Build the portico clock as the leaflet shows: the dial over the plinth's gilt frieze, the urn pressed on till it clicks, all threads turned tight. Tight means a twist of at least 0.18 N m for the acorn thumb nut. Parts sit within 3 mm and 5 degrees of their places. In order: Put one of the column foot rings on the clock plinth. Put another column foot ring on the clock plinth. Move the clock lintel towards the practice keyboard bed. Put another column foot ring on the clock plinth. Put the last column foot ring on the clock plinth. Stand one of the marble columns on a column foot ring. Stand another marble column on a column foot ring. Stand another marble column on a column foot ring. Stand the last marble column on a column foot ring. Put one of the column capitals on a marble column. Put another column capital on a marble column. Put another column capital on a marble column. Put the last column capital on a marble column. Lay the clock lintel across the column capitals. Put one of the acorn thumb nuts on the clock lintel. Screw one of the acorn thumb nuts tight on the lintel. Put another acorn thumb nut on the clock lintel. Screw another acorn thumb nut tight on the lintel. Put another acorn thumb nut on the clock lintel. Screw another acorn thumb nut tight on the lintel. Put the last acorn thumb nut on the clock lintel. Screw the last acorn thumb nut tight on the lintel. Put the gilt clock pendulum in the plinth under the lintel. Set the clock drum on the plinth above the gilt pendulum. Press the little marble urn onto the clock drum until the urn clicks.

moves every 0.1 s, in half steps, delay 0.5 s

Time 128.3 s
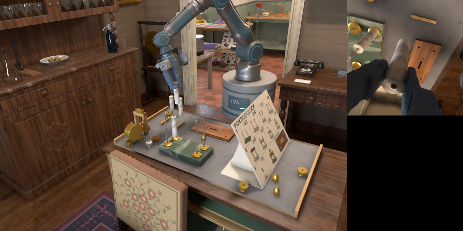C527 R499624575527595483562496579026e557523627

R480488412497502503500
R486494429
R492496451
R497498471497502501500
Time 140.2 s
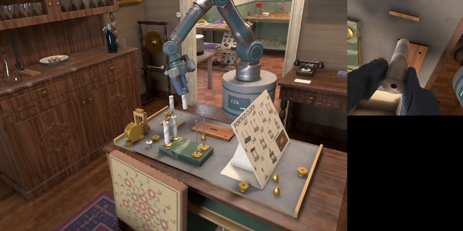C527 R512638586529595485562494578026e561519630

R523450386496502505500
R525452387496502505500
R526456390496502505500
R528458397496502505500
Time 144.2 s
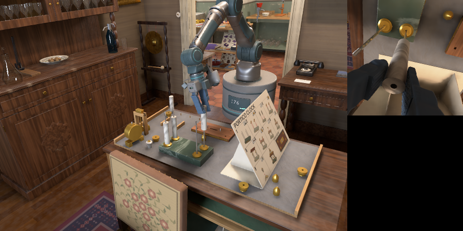C527 R532641524523596482563500577026e569531601

R501538503
R501526503
R503514503
R503506503
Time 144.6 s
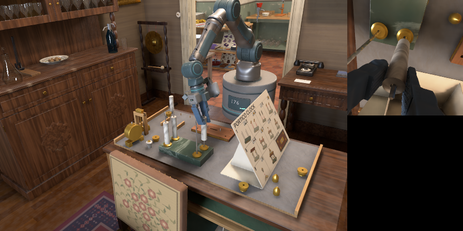C527 R532655524523596482563499577026e565537597

R502500501
hold
hold
R502498501500500500510
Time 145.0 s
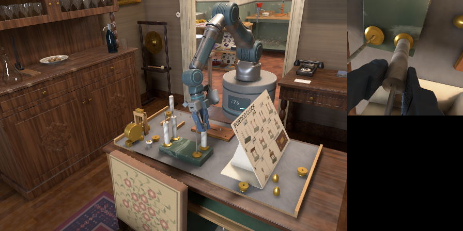C527 R532662525523596482563500577026e564540595

R501498503500500500507
hold
hold
R502498501
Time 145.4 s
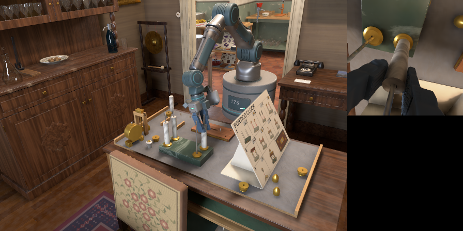C527 R532662524523596482563499577026e564540594

hold
hold
R501492503
R503486503
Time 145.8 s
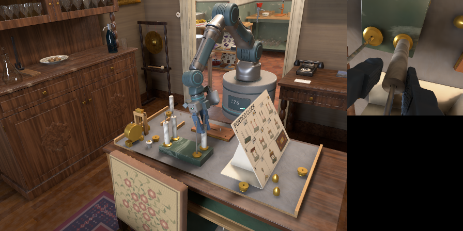C527 R532662524523596482563499577033e564540594

R503472503
R503458503
R499436508497498501500
R494422515497496503500
R482418532493492506500
R473426549495490507500
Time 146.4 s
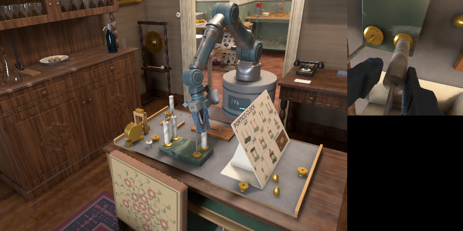C527 R532660525523596482563499577033e564539595

R464446576495488507500
R456470594500488506506
R455494609502490505500
R457510614507492505500
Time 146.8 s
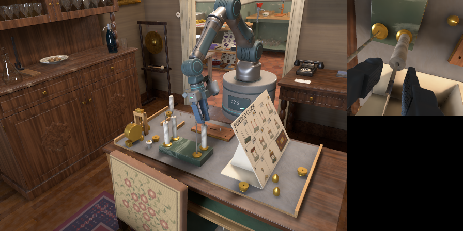C527 R531646528521596480561503579033e568531602

R461520620509494504500
R462522618509494504500
R463524619509494504500
R463526619511494505500
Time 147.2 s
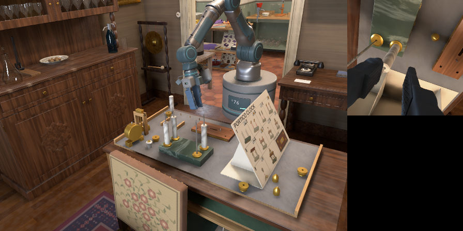C527 R522639545519596480555507583033e567523613

R465526620511494505500
R463524619508494506500
R463522619508494508500
R465520620508494508500
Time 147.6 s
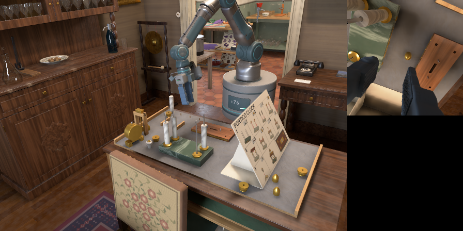C527 R514643570517597485551504586039e564521622

R465520620508494508500
R465522620507494509500
R466522618508492512500
R466522618508492512500
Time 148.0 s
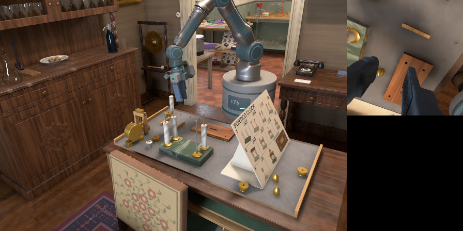C527 R506649594514599491547501588039e559520631

R467524616506494511500
R469528611507496509500
R475526596505496509500
R481524577505496509500
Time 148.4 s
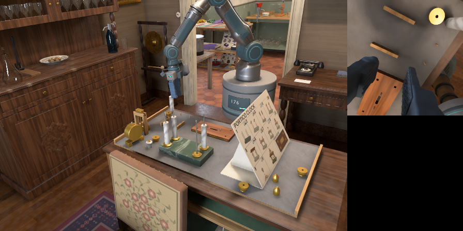C527 R498653618509599495543500590039e556520640

R487516551
R494510530
R498504514
hold
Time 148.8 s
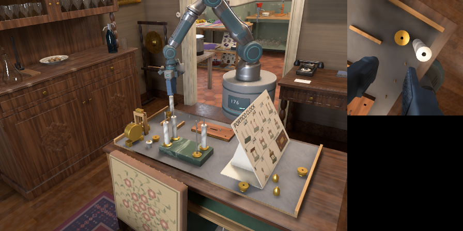C527 R492659641503600498539500592039e551522649

hold
hold
hold
hold
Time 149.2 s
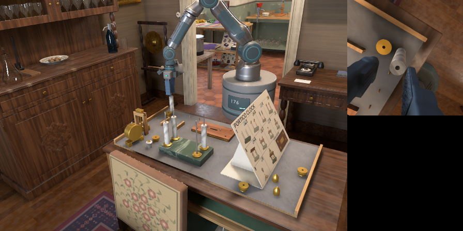C527 R490662648501600500538500592039e549524653

R503496497
hold
hold
R504498502
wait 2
R502504501
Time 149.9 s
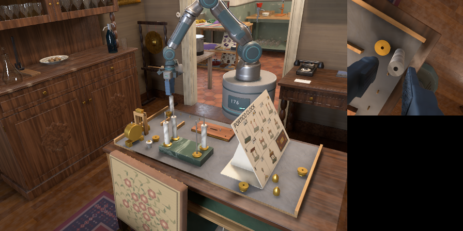C527 R490662648501600500538500592039e549524652

R502510501
R502518501
R504524502
R504532500
R504534500
R503530499
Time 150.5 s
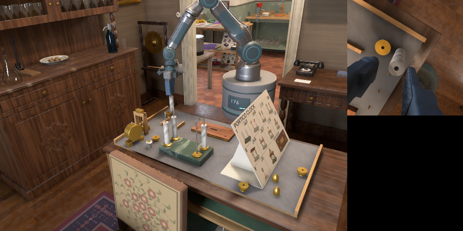C527 R490663648501600500538500592039e549524652

R503524499
R503516499
R503510499
R501504498
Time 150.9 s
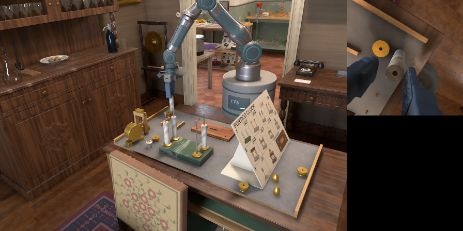C527 R490669648501600500538500592039e545528652

hold
hold
R502498501499500502461
hold
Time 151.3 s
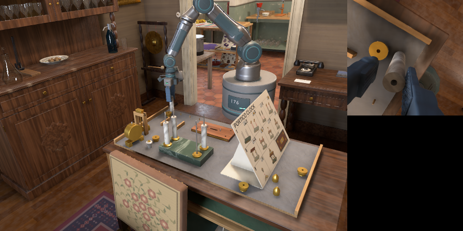C527 R490674648501600500538500592039e542530652

hold
hold
R504496500
hold
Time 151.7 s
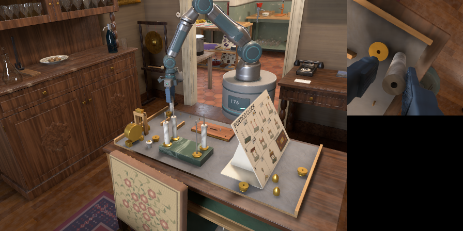C527 R490674647500600500538500592039e542530651

hold
hold
R502492501
R502486501
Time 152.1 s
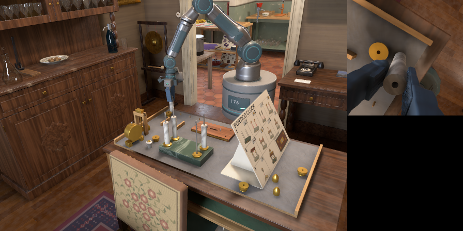C527 R490675647500600500538500592024e542530652

R502472501
R504460500
R503444497
R504434491501500498500
R507428473502500496500
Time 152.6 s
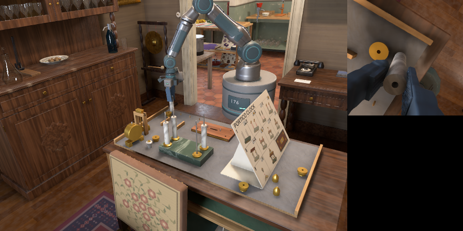C527 R490674647500600500538500592024e542530652

R513430453502498496500
R517436427502498494500
R521444407503500493500
R523452393503500493500
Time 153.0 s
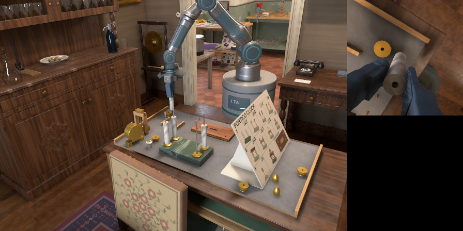C527 R490664647500600500538500592024e548524652

R526460385501500492500
R527462383500500494500
R529462384500500496500
R531460385500500496500
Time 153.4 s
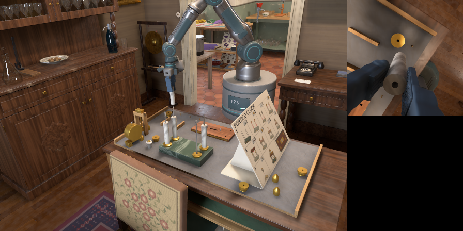C527 R493651633504600502538496593024e556519645

R531460383
R531460383499500497500
R531462383
R532462386500500500500
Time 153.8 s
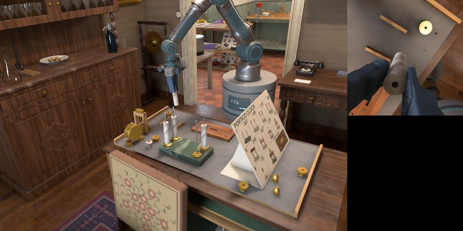C527 R498643609508600505537492592024e560519635

R532462386
R535460385499500502500
R535462385
R535462385497500503500
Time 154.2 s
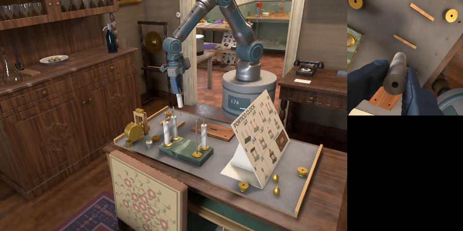C527 R503636585510599505537491592024e564520625

R535464385496500505500
R537462385495500507500
R538464388495500507500
R537464390495500507500
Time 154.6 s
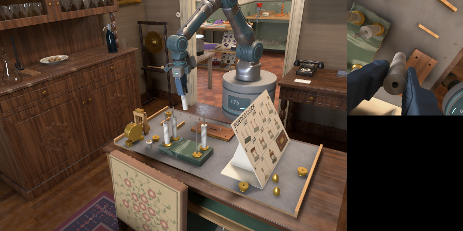C527 R510628561509599506537491592024e567522615

R534466393495500507500
R529470408495500507500
R524476426493500506500
R518484451
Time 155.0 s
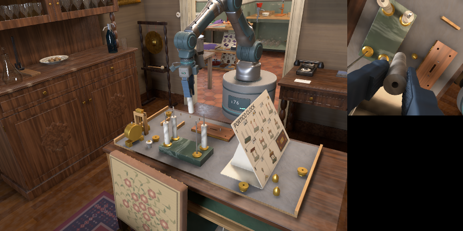C527 R517621537505600504538494592024e571527605

R510490472
R505494489
hold
hold
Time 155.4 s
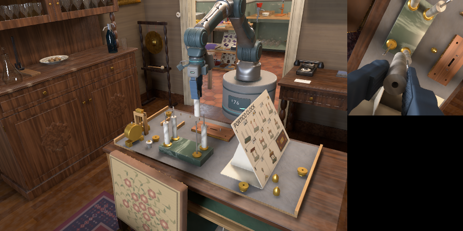C527 R523616518501600502538498593024e574532595

hold
hold
hold
R498498504
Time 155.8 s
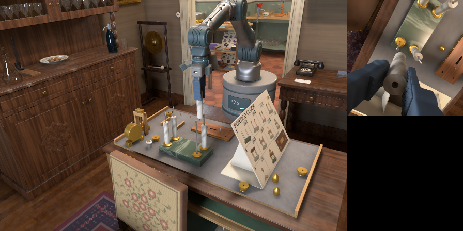C527 R524615513500600501538499593024e574534593

R498498506
hold
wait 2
R497496501
R492498499
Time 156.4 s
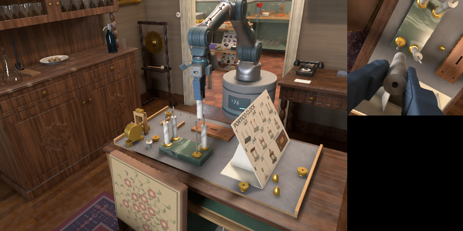C527 R524615514500600501538499593024e574534593

R488504497
R486508496499500502500
R488512497
R490516498
R494526500
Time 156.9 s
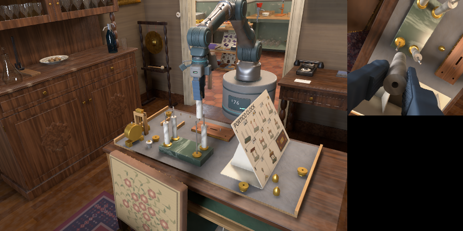C527 R523615514500600501538499593024e573535593

R497538501
R501550503
R503560503
R501566503
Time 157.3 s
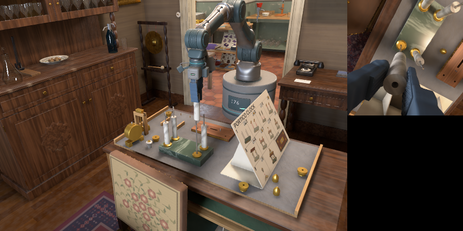C527 R521618512500600500538500593024e571537591

R501570503
R501568503
R503570503
R501568503
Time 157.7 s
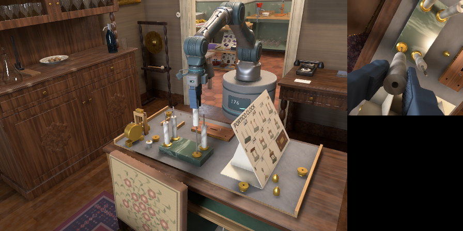C527 R520627512500600500538500593024e570540590

R501570503
R501562503
R501556503
R501542503
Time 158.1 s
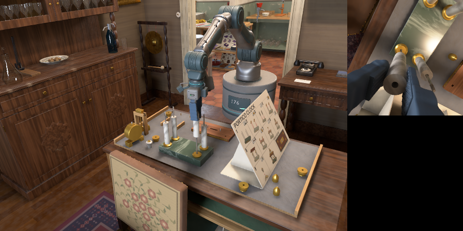C527 R520642512500600500538500593024e568545587

R500530504
R501514503
R501504503
hold
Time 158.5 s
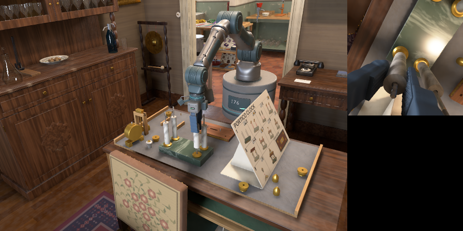C527 R520656512500600501538500593024e566550584

R501498503
hold
hold
R501498503500500500510
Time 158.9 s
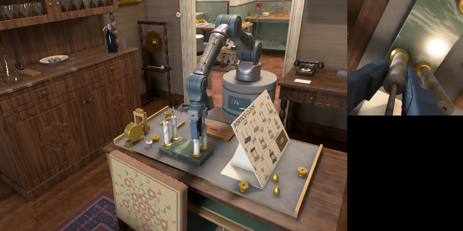C527 R520663512500600500538500593024e566552583

R501498503500500500509
hold
hold
hold
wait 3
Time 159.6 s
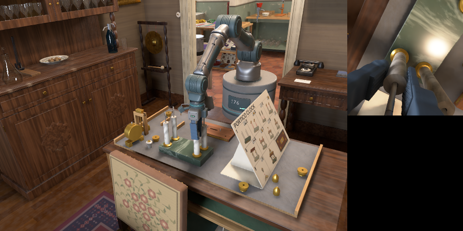C527 R520663512500600500538500593033e566552583

R501494503
R501486503
R503472503
R502456505498502499500
R495434507494506498500
R487416510491514496500
R469410522488524493500
R453418535484532491500
